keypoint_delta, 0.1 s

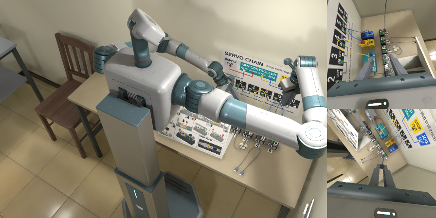R 483 1091 958, -4 99 14, 97 0 26, 14. L 312 1332 1161, 48 82 -31, -54 0 -84, 60. Base. Camera 1528, -6 75 66, 100 8 0

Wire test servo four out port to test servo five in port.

R495469526499497515470497515 L500500500 B500500500
